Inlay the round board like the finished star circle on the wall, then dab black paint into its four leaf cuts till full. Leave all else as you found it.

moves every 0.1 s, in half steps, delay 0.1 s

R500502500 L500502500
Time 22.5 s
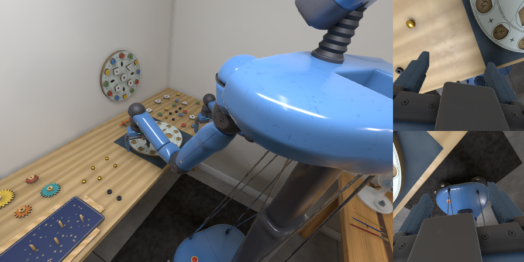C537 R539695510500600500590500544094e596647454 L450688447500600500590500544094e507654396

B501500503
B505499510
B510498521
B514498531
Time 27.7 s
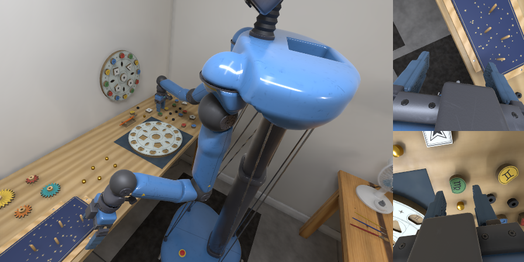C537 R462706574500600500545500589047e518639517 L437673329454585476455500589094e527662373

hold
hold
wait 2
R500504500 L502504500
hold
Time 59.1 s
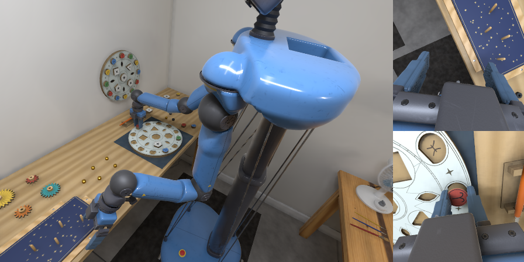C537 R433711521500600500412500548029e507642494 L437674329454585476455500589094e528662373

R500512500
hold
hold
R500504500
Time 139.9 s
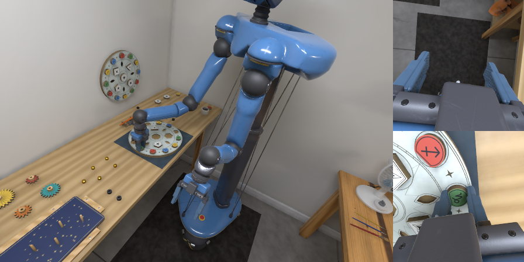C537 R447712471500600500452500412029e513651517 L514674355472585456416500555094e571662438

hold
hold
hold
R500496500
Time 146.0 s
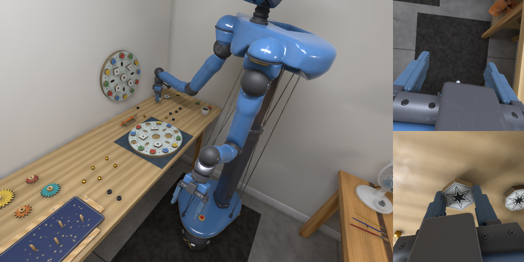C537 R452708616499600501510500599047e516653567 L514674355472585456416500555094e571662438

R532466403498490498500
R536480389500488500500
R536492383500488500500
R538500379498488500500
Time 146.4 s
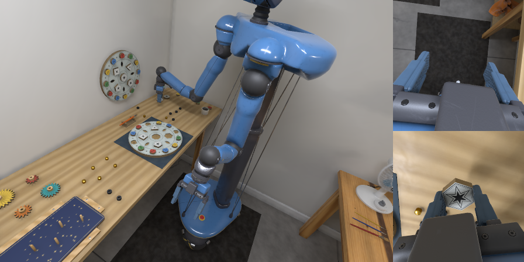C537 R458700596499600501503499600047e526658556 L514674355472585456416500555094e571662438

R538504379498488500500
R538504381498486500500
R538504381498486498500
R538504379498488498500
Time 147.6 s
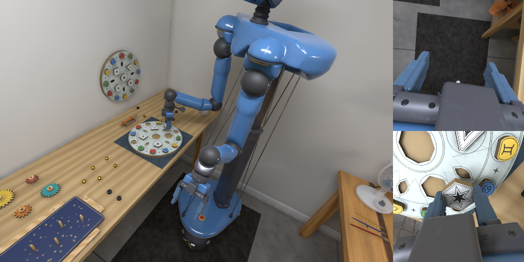C537 R482703519499600501475499597047e556662545 L514674355472585456416500555094e571662438

R511522462498496500500
R506516482
hold
hold
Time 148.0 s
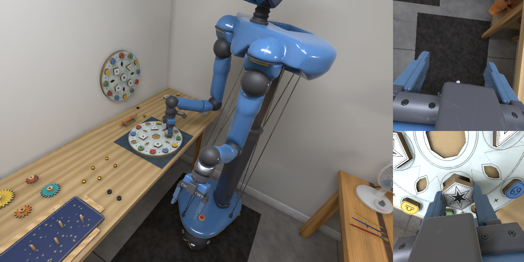C537 R485707510499600500472500596047e555662546 L514674355472585456416500555094e571662438

R500504500
hold
hold
R500506500
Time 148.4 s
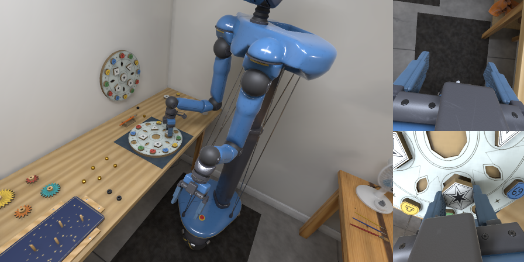C537 R485708510499600500472500596047e556662546 L514674355471585456416500555094e571662438

R500512500500498500500
R500516500
R500516500
R500514500
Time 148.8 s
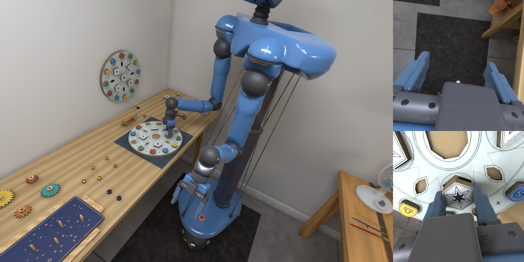C537 R485710509500600500471500596047e556662546 L514674355472585456416500555094e571662438

R500514500
R500512500
R500510500
hold
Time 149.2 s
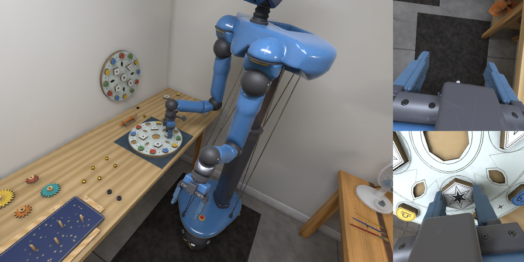C537 R485712509499600500471500596047e556662546 L514674355472585456416500555094e571662438

hold
R500502500500500500517
hold
hold
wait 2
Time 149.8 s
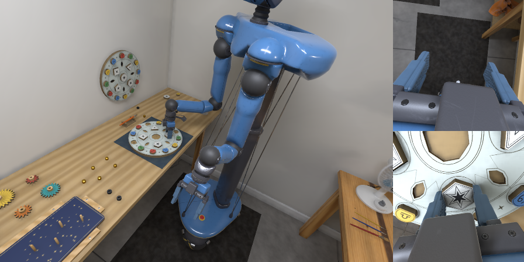C537 R485712509499600500471500596047e556662546 L514674355472585456416500555094e571662438

hold
hold
R500492502
R500478504
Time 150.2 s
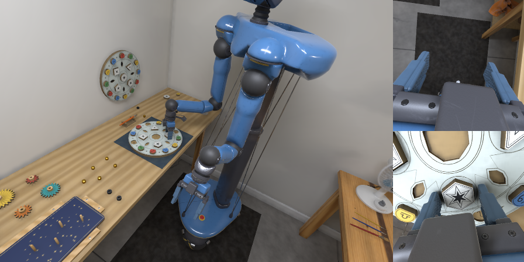C537 R485712509499600500471500596064e556662546 L514674355472585456416500555094e571662438

R498466516500502500500
R495460534500504500500
R491464560500506500500
R489474586500508500503
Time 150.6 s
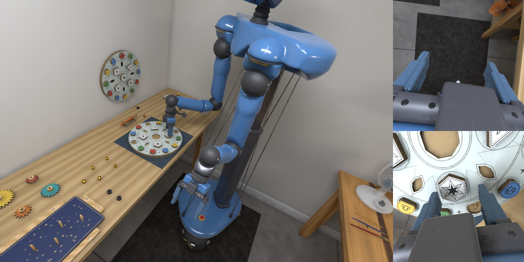C537 R484705513499600500473500596064e556662546 L514674355472585456416500555094e571662438

R484488608500510500500
R482498622502510498500
R482504628502510498500
R480504632502512500500
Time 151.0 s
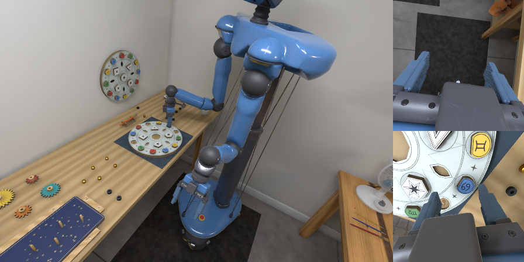C537 R481701535500600499479501598066e559662543 L514674355471585456416500555094e571662438

R480502632502512500500
R480502630502512500500
R480504632502512500500
R480504632502510500500
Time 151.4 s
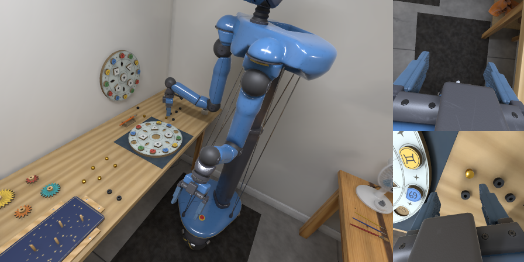C537 R478701560500600499487501599067e551662541 L514674355471585456416500555094e571662438

R480502632504510500500
R482502632504512500500
R482502632502512500500
R480502632502512500500
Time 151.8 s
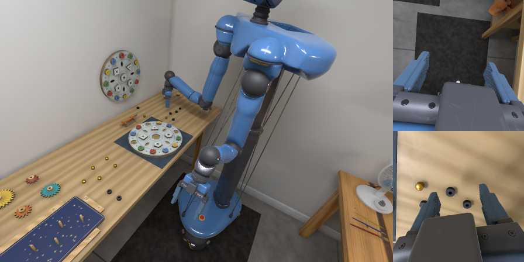C537 R473702592500600499497501600067e538662549 L514674355471585456416500555094e571662438

R480504632502512500500
R480508632502510500500
R480512626502510500500
R482514616502510500500
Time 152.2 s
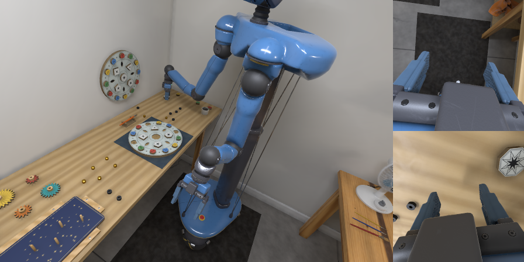C537 R469702621500600499505501600067e525656565 L514674355471585456416500555094e571662438

R484514594502508500500
R489514570502506500500
R493512542502504500500
R496508520
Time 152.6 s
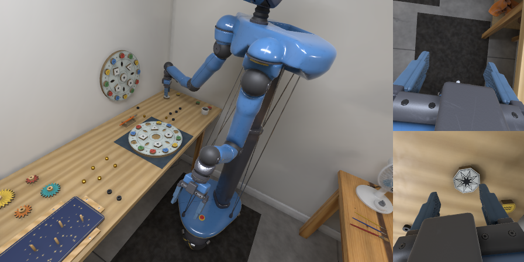C537 R467705642500600499511501599067e517648580 L514674355471585456416500555094e571662438

hold
hold
R500502500
hold
R500504500
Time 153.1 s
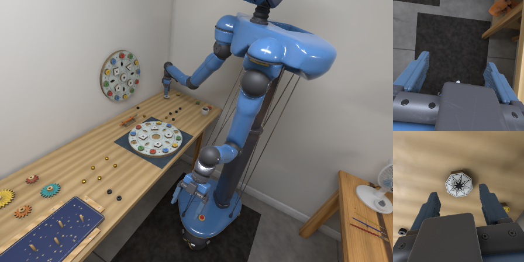C537 R466706644500600500512500599067e516647582 L514674355472585456416500555094e571662438

R500510500500502500500
R500518500
R500526502
R500532500
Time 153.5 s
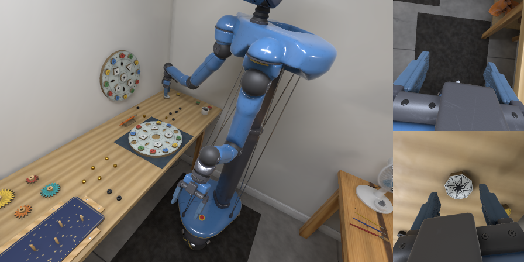C537 R466708644500600500513500599067e516646582 L514674355472585456416500555094e571662438

R500532500
R500530500
R500524500
R500516500
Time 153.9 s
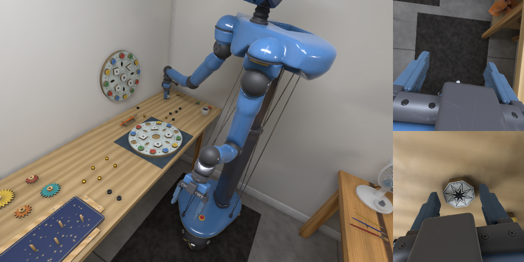C537 R466715644500600500513500599067e516646583 L514674355472585456416500555094e571662438

R500508500
hold
hold
R500502500500500502470
hold
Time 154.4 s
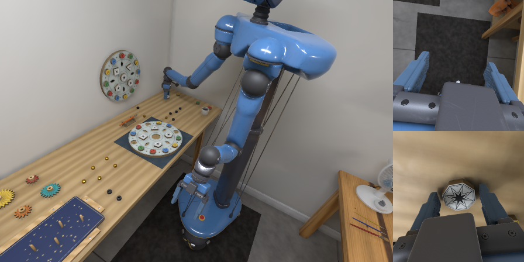C537 R466716644500600500513500599067e516646583 L514674355472585456416500555094e571662438

R500502500500500500500
hold
hold
hold
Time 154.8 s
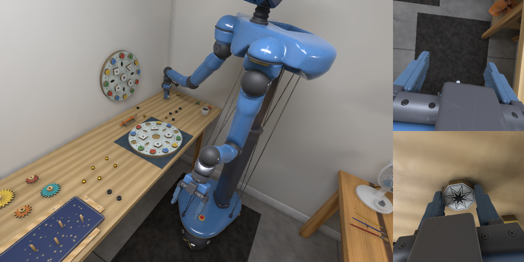C537 R466716644500600500513500599051e516646583 L514674355472585456416500555094e571662438

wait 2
R500490500
R500474496
R500458482500498500500
R501448462500496500500
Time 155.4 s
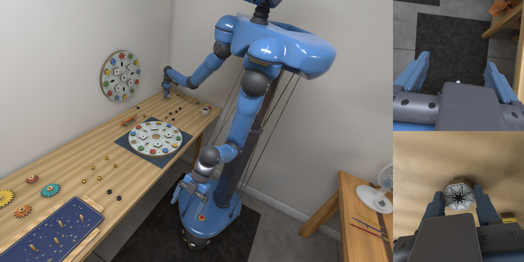C537 R466713644500600500513500599050e516647582 L514674355472585456416500555094e571662438

R499446432500494500500
R500452406500492500500
R500468384498490498500
R500486370498490498500
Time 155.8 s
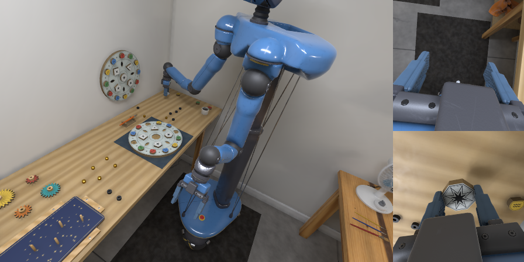C537 R466702630499600501508499600050e521653572 L514674355472585456416500555094e571662438

R498498366498488500500
R500502366498488500500
R500504366498488500500
R500504364498488500500
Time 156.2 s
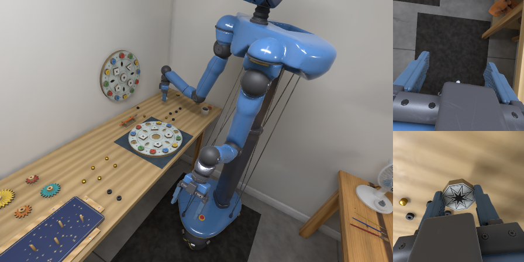C537 R466699602500600501500499600050e529659556 L514674355472585456416500555094e571662438

R498504366498488500500
R498504366498490500500
R498504366498490500500
R500504364498488500500
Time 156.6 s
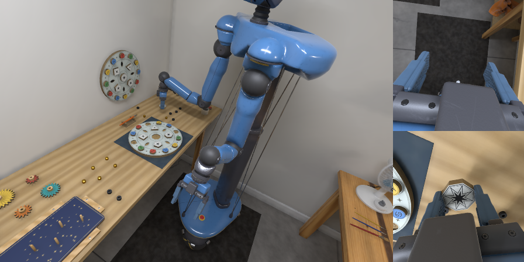C537 R465699572500600501492499600050e538662546 L514674355472585456416500555094e571662438

R500504364498488500500
R498504364498488500500
R498508366498488500500
R498514366498488500500
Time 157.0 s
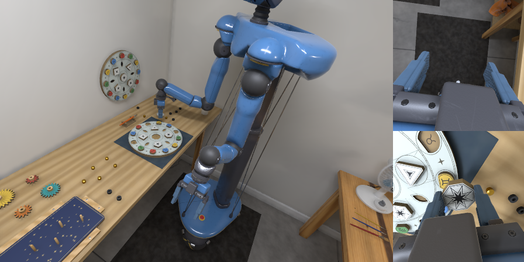C537 R465699543500600501483499599050e542662542 L514674355472585456416500555094e571662438

R498520370498490500500
R498526378498490500500
R500528400498492500500
R499528424498494500500
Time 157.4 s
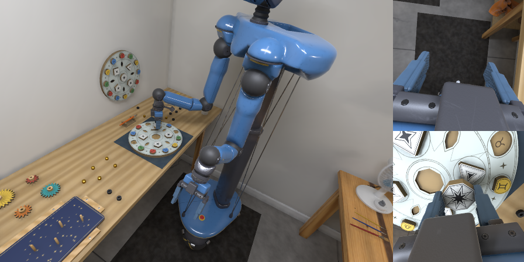C537 R465703515500600501475499597050e539662539 L514674355472585456416500555094e571662438

R499524454
R500518478498498500500
hold
hold
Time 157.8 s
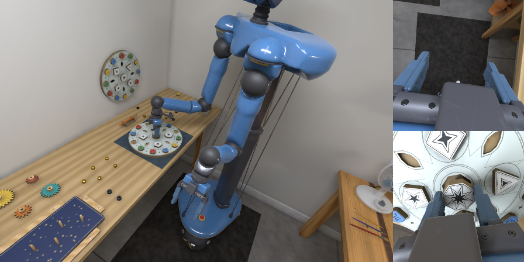C537 R465708504500600500472500596050e537662537 L514674355472585456416500555094e571662438

hold
R500508498
R500512498
R500514500
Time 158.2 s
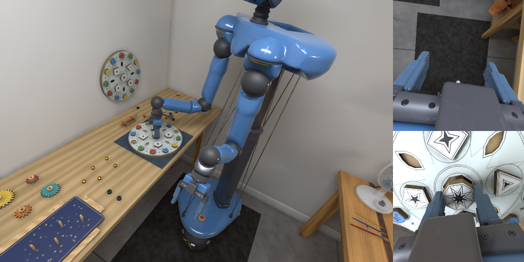C537 R465708504500600500472500596050e537662537 L514674355472585456416500555094e571662438

R500516500
R500516500
R500514500
R500512500
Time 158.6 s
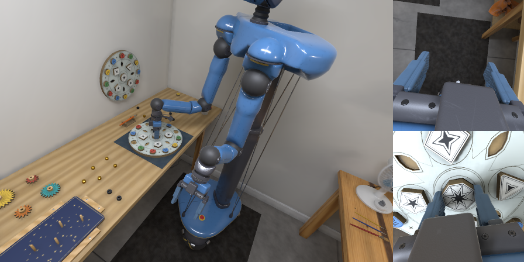C537 R465711503500600500472500596050e537662537 L514674355472585456416500555094e571662438

R500512500
hold
hold
R500504500500498500515
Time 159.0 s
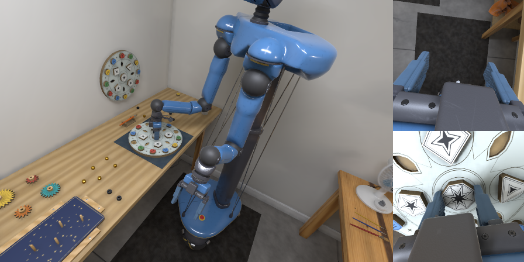C537 R465712503500600500472500596050e537662537 L514674355471585456416500555094e571662438

hold
R500504500500500500500
hold
hold
